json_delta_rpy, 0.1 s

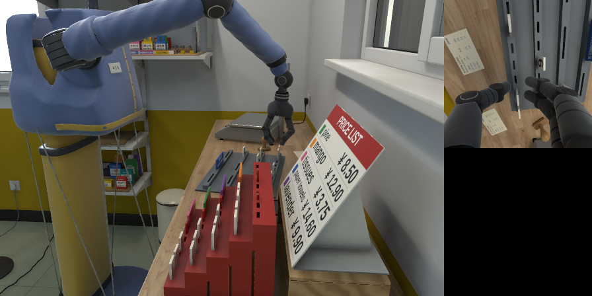R 802 142 131, -7 1 -100, -99 15 7, 26, tips 0 -25 177, 15 23 178, -15 23 178. Base. Camera 950 -1421 586, -23 92 -30, 97 24 -1

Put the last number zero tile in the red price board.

{"arm": {"position": {"x": 1.3, "y": 15.1, "z": -5.4}, "rotation": {"roll": 0.0, "pitch": 0.0, "yaw": 2.8}}}
